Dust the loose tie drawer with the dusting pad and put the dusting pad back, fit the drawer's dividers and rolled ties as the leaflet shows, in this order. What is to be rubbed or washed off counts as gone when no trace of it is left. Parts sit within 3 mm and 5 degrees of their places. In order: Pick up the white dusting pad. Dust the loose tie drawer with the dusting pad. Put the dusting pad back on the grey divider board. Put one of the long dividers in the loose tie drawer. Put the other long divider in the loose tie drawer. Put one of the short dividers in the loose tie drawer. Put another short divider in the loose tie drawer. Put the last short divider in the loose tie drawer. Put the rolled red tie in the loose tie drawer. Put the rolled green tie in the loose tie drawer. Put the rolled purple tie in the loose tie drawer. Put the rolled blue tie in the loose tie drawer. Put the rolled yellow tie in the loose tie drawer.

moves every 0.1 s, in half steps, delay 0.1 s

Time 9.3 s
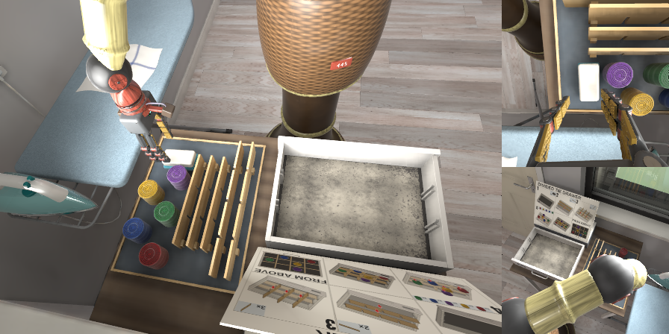C561 R421660359501600502487502401068e466504392

R504542509
R506532516
R509516528
R515504536
R522496523499502502500
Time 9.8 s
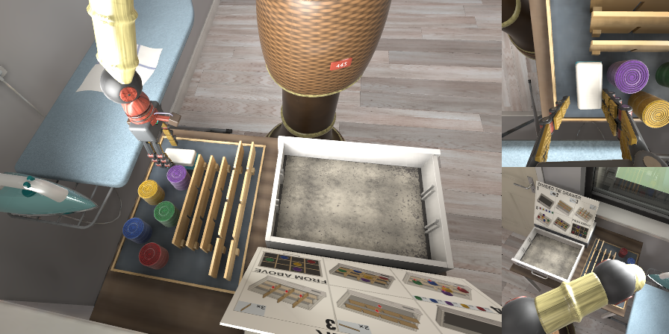C561 R421672361501600500487500401068e463510391

R531496507
R539498495500504500500
R538496492500506500500
R524496497
hold
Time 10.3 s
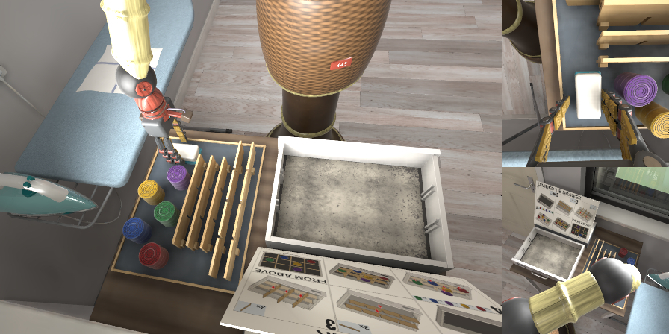C561 R429672363500600500484500401068e466508391

hold
R501498504500500500460
R503498503500500500460
R504496501500500500460
hold
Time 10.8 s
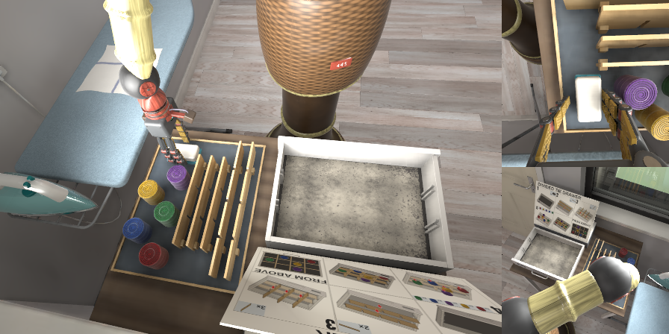C561 R430672363500600500483500401068e467508391

R501496502500500500460
R501498502500500500460
R501498502500500500460
R501498502500500500490
R501498502500500500490
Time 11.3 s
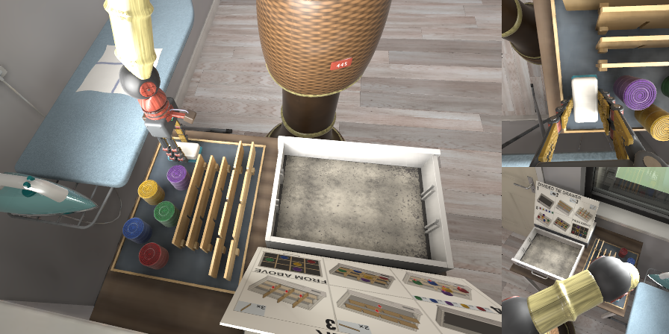C561 R430672363500600500483500401049e467508390

R501498502500500500490
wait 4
R501478502
R501456502
R499424502
R506406500
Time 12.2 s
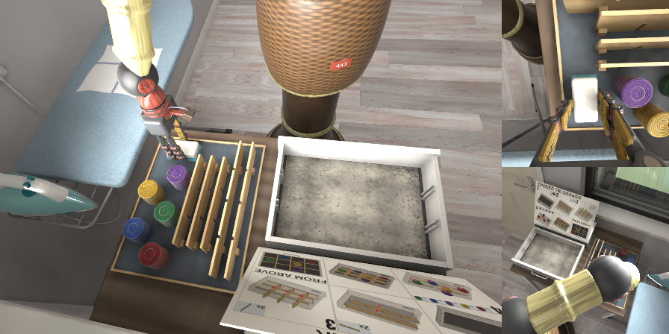C561 R430669363500600500483500401049e468504391

R523404486
R544418471
R568450451501500498500
R583478437
R593496431
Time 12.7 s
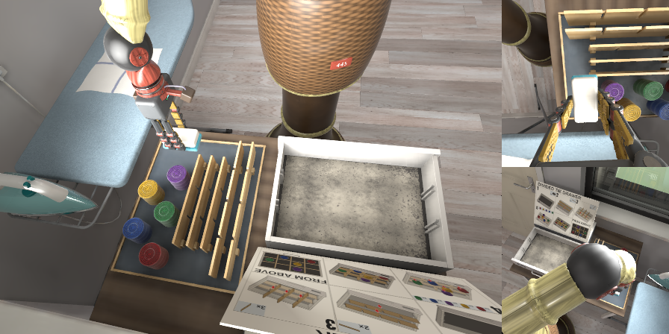C561 R438648357499600500483500401049e479489392

R593498431
R594496436499502498500
R594496436
R594496436
R594498434
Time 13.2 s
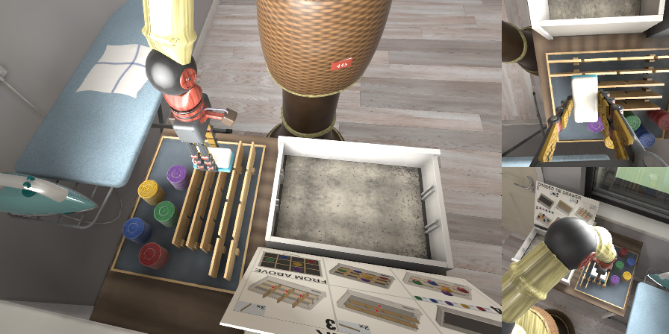C561 R461648339500600501482501402049e493488381

R594498434
R595496432
R595496432498502499500
R592496433
R592496433
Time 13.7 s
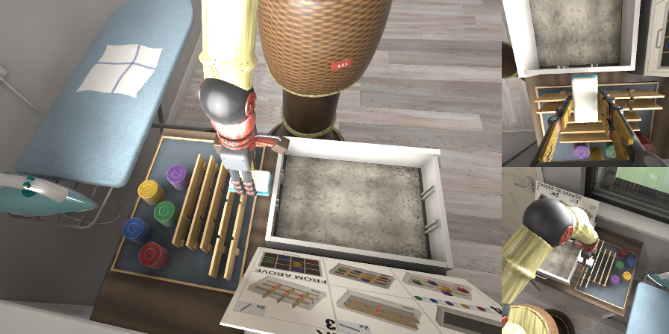C561 R482648323500600501482501402049e508489371

R592496435
R584498441
R571498450
R550502465
R531506480
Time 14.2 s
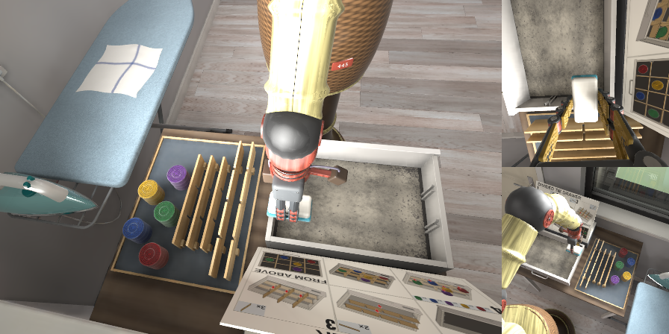C561 R505648306499600500481500402049e521492363

R514508494
R506506500
hold
hold
hold
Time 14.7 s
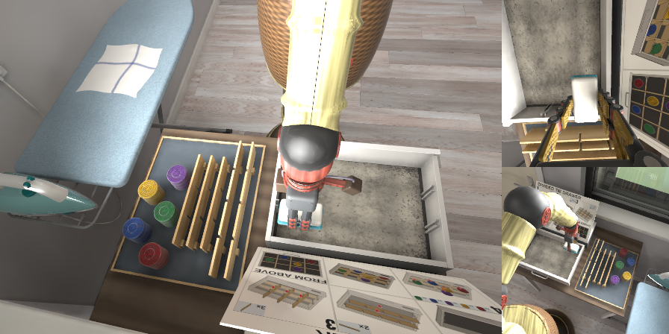C561 R510651302500600500481500402049e523495361

hold
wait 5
R500514500
R499534498
R499558498
R500568500
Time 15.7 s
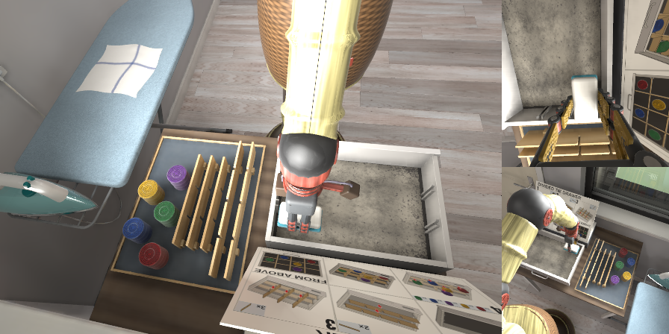C561 R510656301500600500481500402049e523498360

R501562502
R501548502
R501532502
R503524505
R501510502
